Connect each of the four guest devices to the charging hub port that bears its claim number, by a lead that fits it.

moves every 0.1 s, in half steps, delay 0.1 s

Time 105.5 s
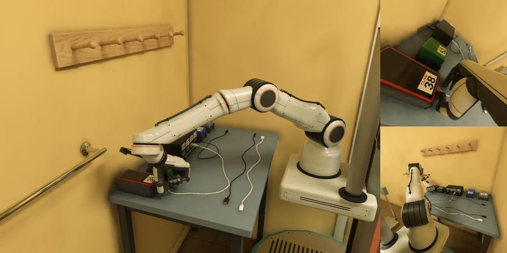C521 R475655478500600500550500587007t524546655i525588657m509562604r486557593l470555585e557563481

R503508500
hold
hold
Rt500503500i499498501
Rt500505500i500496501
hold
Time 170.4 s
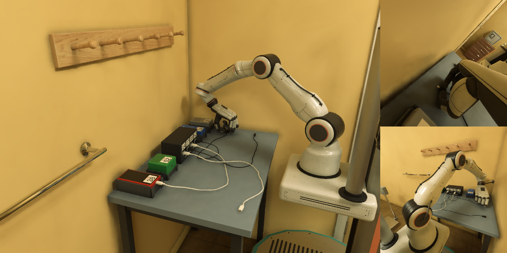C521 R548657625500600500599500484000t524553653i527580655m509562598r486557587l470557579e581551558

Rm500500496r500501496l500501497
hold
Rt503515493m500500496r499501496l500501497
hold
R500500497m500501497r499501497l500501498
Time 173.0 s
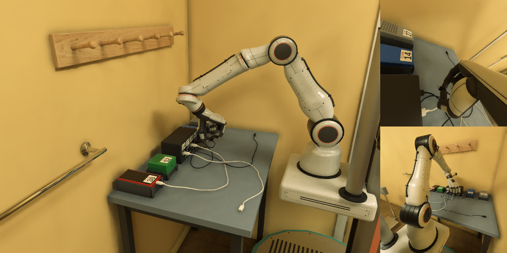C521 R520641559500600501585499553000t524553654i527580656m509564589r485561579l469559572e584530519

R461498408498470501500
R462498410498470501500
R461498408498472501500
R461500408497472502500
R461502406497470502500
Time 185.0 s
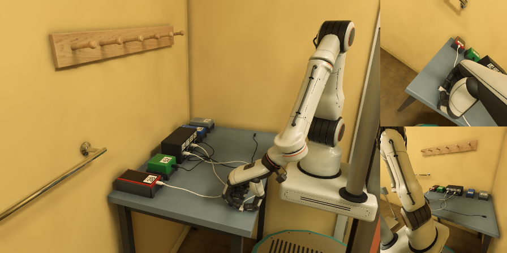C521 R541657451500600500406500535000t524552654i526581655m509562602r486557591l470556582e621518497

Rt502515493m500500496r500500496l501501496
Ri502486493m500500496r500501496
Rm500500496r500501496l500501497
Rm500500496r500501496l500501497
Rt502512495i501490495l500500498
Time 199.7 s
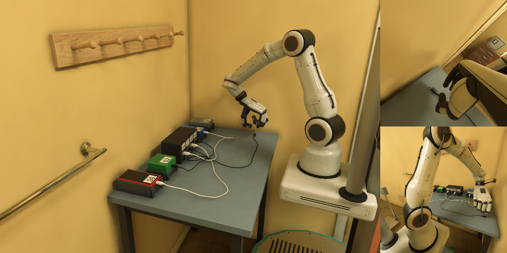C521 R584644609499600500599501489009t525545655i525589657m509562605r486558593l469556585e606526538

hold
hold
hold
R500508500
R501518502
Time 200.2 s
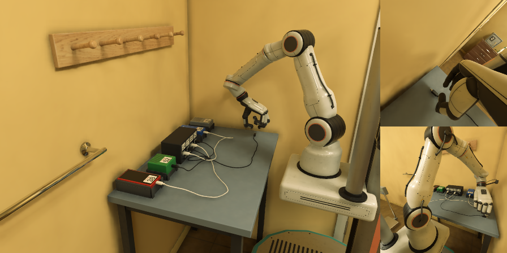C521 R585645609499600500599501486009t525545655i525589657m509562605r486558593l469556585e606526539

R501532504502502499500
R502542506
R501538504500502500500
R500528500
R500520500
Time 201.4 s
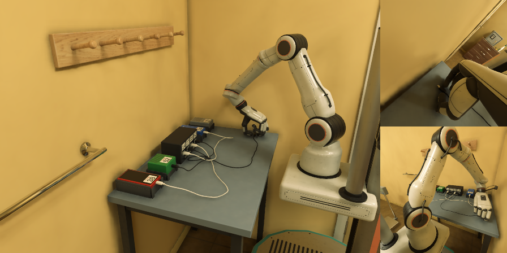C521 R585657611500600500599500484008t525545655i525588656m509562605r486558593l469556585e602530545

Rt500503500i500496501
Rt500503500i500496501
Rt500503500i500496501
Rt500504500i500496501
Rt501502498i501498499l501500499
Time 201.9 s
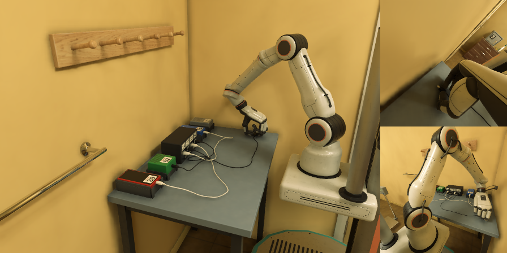C521 R586657611500600500599500484000t524551655i526581656m509562605r486558593l469556585e602530545

Rt501508495i501493496m500500497r500500497l501500497
Rt502513492i502488492m500500495r500500496l501501496
Rt502514493i502487493r500500496
Rt503515493i503486493m500500495r500500496l501501496
Rm500500496r500500496
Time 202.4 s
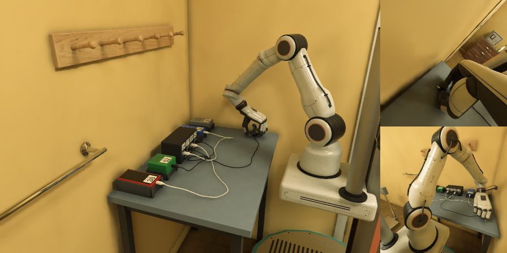C521 R585657611500600500599500484000t524552654i526580655m509562600r486558590l470556581e602530545

Rm500500496r500501496l501501497
Rm500500496r500501496l500501497
Rm500500496r500501496l500501497
R502498499m500500496r500501496l500501497
R502490499m500501496r500501496l500501497
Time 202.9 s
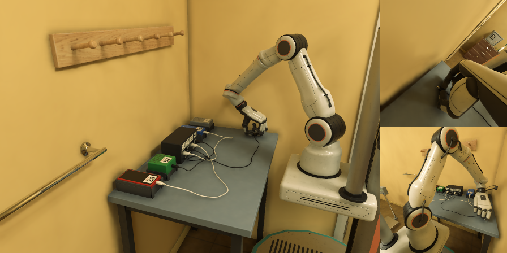C521 R585657611500600500599500484000t524553654i527579655m509562594r486558584l470558576e602530545

R498474501500498500500
R494456502500494500500m500502498r499502498l500501498
R487452506500486500500
R475462510500474500500
R467472513500466500500
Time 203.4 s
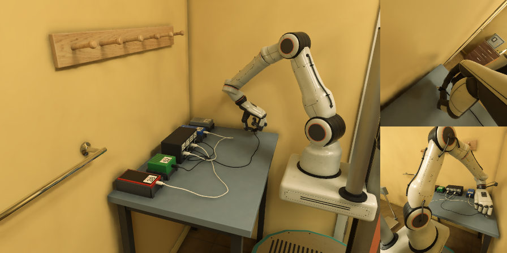C521 R584649611500600500599500490000t524553654i527579656m509564589r486560580l469560572e603528542

R464480513500466500500
R463482514500466500500
R464482516500466500500
R466484514501464502500
R466488514501464502500
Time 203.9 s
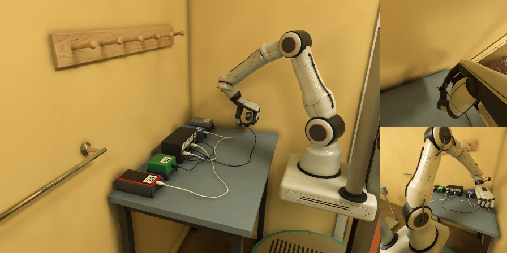C521 R574643615500600499597500523000t524553654i527579656m509564589r486560579l469560572e603527538

R467490513501466502500
R466494514501466502500
R466496514501464502500
R466500514501464502500
R464502513501466502500
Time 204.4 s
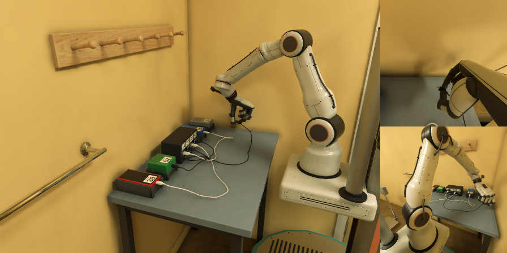C521 R564642620500600499584500554000t524553654i527579656m509564589r486560579l469560572e602526535

R466506514501466502500
R466508514501464502500
R467508513501466502500
R466508514501466502500
R464510516501466502500
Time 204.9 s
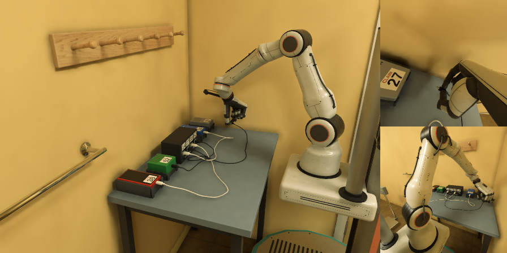C521 R554644624501600499561500579000t524553654i527579656m509564589r486560579l469560572e602526534

R458512518502468503500
R449512520504474502500
R449510520503482500500
R461506515503492500500
R477502510
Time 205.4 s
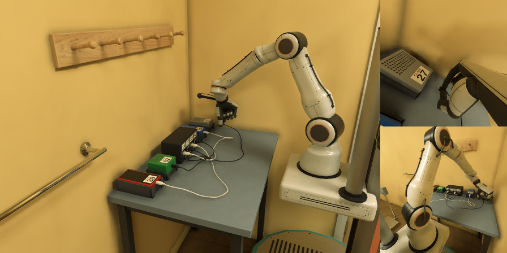C521 R541647629501600501538499592000t524553654i527579656m509564589r486560579l469560572e598528537

R491500505
R500500500501500502500
R502498499t504514493
hold
hold
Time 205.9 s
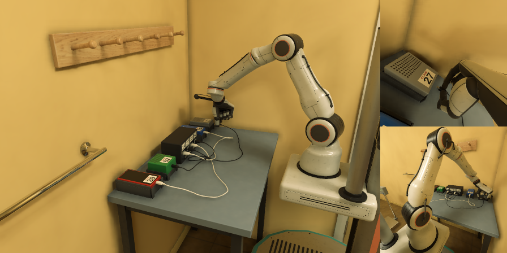C521 R538648630501600502538498593000t525552654i527579656m509564589r486560579l469560572e595530538

R492496499501506502500
R484494500501510502500
R483496501500508500500
R488498501
R491498502
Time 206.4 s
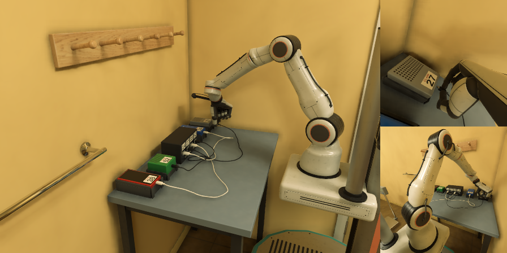C521 R534647631500600502542498591000t525552654i528579655m509564589r486560579l469560572e593531539

R491498505
R491498505500502500500
R492498503
R494496502500502500500
hold
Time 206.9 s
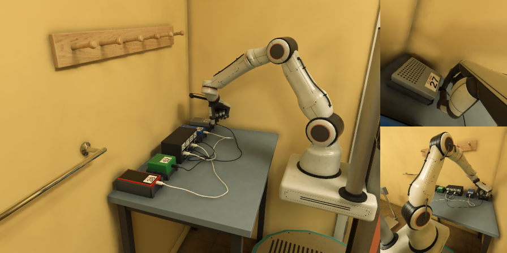C521 R532647631501600502544498590000t525552654i527579656m509564589r486560579l469560572e591533540

R497498500
hold
Rt504517492i502484491
Rt506525486i504477485
Rt505526486i503476484
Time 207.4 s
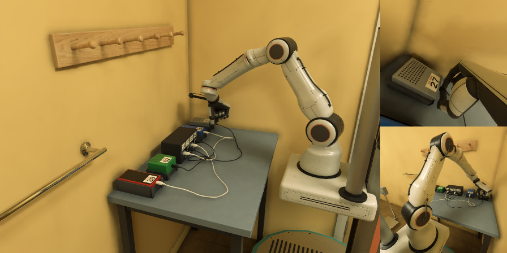C521 R532647632501600502544498590000t525553654i528579656m509564589r486560579l469560572e591533541

R496496501500502500500t505526485i503475483
R494496502500504500500t506527485i505475484
R491496502500504500500
R490496503501504502500
R488496504
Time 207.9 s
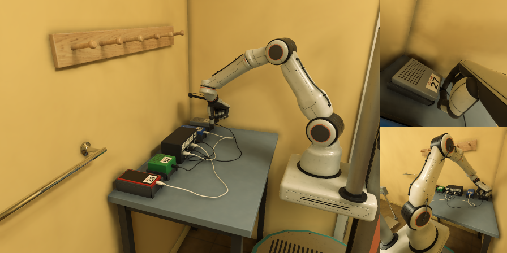C521 R531647632501600501547499588000t524553654i526579656m509564589r486560579l469560572e590534541

R487496506
R485496504500500500500
R485494504t506522488i505479487
R487494503500500500500t503508496i502491495
R493496501t501499500i500500499
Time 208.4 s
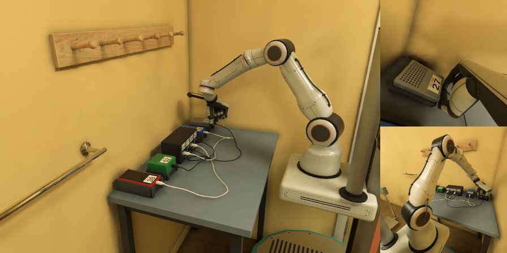C521 R530647632500600501548499588000t523554654i526580657m509564589r486560579l469560572e589535542

R497496500t501498500i500501499
R499496498t501497500i500501499
Rt501497500i500501499
R503496498t501494500i499505500m500499502r500499501l500499501
R505490496t502492500i499507500m500499507r500500505l501498505
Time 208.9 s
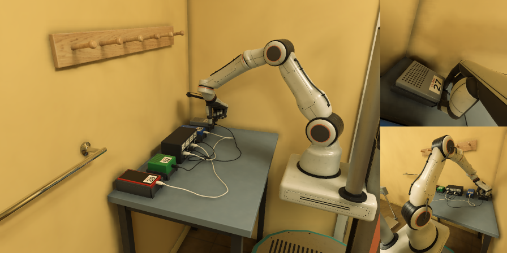C521 R529647632500600501548499588001t523551654i526582656m509564589r486560579l469560572e588535542

R509482495t502492500i499505500m500499508r500498505l500498504
R523474490500492500500t502495500i500502500m499500509r500498509l501498507
R539470485498482501500t501500500m499500508r500500506l500500505
R554476478498484501500t500502500m500498506r500500505l500501504
R560486476498488501500t499503500m500499505r500500503l501500502
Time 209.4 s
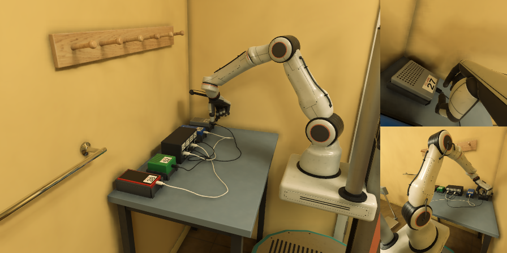C521 R534642630500600501542499591012t525542654i525589656m509563601r486558589l469557580e594530538

R548494480l501500502
R533496487r500499502
R518498494r500499502l500499502
R506500498r500499502
R502498499499500498500
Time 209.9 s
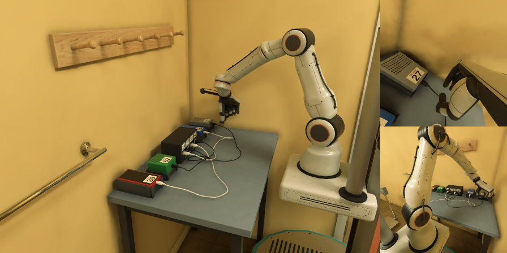C521 R545640626499600501537500593009t524545654i525589657m509561605r486557592l469557583e604525532

Rl501499501
hold
Rt500497500i499502500
R507490492t500491500i499508500
R515478483t499486502i498513501
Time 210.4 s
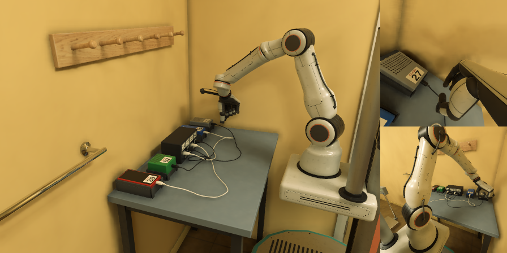C521 R545640626500600500537500593011t524544654i525590657m509562605r486557594l470555585e603525532

R524460463t496486507i498513506
R531450445i498508506
R529452427t497497504
R522464414t499499501
R511476405
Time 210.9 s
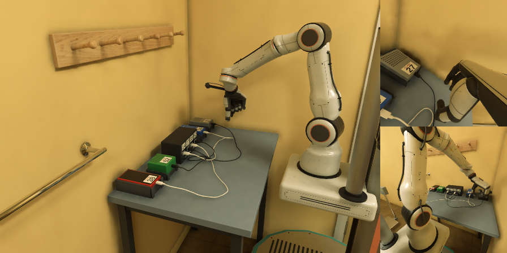C521 R551629612499600501537500593033t520528661i522604663m509562605r486557594l470555585e614519522

R505484402
R500488403t502500500
R499490402
R499490402
R501492408
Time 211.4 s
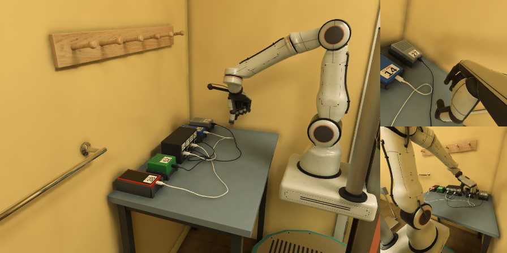C521 R552625585499600502537499593033t522529661i522604663m509562605r486557594l470555585e626517510

R502494428
R500496449
R500498474
hold
hold
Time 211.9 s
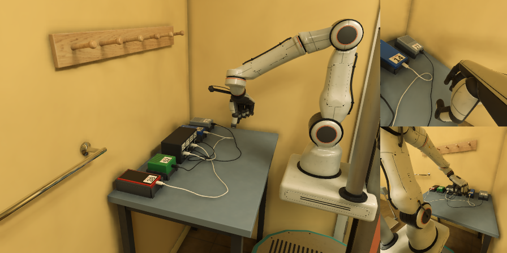C521 R552624571500600501537499593033t522528661i522604663m509562605r486557594l470555585e633517506

hold
hold
hold
hold
hold
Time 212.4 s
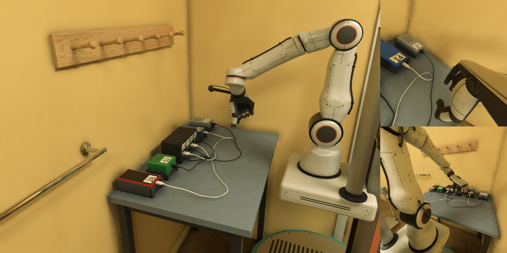C521 R552624571500600500537500593033t522528661i522604663m509562605r486557594l470555585e633517506

hold
hold
hold
hold
hold
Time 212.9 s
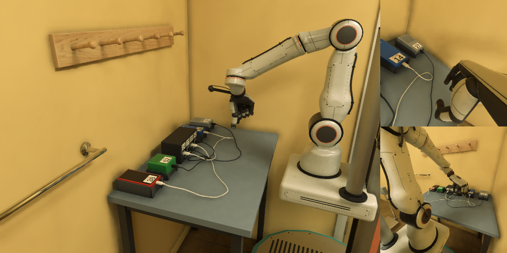C521 R552624571500600500537500593033t522528661i522604663m509562605r486557594l470555585e633517506

done
